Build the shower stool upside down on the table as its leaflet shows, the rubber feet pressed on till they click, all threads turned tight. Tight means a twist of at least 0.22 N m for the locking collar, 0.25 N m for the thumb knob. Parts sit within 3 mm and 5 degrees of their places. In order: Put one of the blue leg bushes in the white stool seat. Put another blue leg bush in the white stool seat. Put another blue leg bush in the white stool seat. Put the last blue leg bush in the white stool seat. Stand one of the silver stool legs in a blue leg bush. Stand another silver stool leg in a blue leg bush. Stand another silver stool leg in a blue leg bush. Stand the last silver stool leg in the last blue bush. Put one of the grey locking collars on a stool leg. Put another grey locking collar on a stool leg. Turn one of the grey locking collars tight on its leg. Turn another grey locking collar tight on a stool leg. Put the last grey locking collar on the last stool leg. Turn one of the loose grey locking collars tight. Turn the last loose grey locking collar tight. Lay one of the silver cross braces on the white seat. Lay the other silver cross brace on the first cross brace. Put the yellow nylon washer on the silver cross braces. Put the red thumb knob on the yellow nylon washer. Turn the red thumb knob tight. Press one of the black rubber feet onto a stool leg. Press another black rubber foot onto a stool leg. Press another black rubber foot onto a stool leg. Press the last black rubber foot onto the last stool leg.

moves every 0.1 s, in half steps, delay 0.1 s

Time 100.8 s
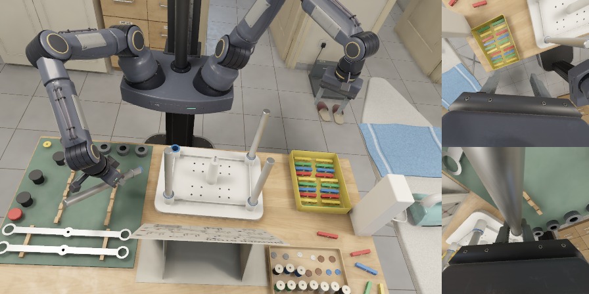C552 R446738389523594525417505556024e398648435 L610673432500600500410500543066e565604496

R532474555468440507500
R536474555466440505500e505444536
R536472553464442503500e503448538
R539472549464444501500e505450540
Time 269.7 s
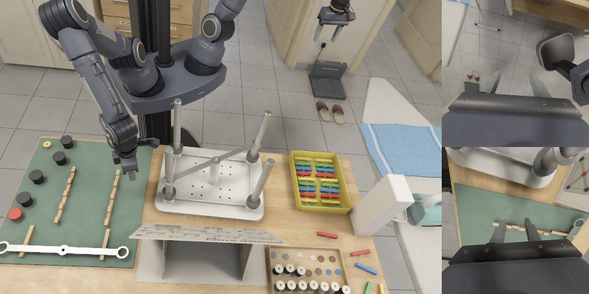C552 R453735391502600501530501405040e416620431 L625672527500600500401500486066e552604553

R435526391499514502500
R435526386499514502500
R437524385497514500500
R438524386497516500500
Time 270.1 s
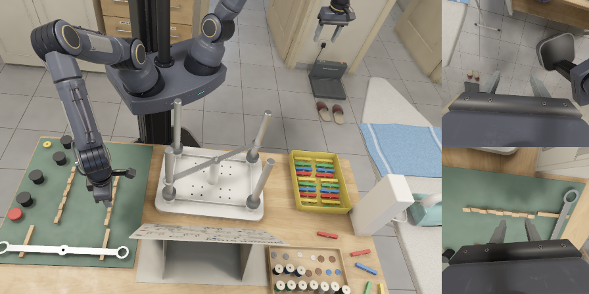C552 R438741368501600501520501402040e412633422 L625672527500600500401500486066e552604553

R441524388499516502500
R447522398499514502500
R455522411497514500500
R461520428497514500500
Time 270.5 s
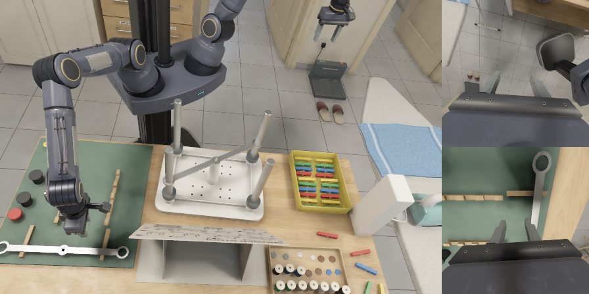C552 R425747345500600501509501400040e411650412 L625672527500600500401500486066e552604553

R476520455499510502500
R489520474499506502500
R497512490
hold
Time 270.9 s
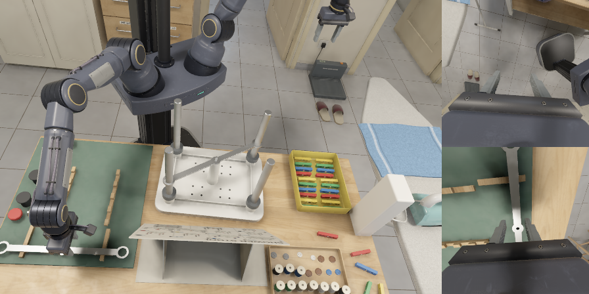C552 R419752334500600501502501400040e414664406 L625672527500600500401500486066e552604553

hold
hold
hold
hold
R503498502
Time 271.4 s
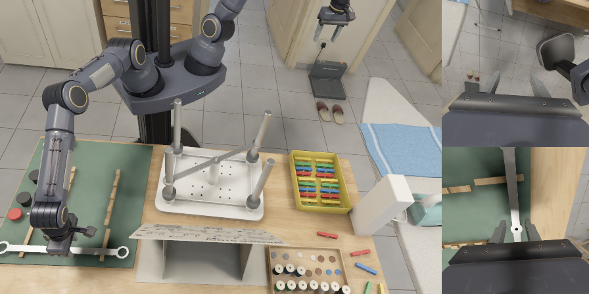C552 R419752333500600500501500400040e414664406 L625672527500600500401500486066e552604553

hold
R503498502
hold
hold
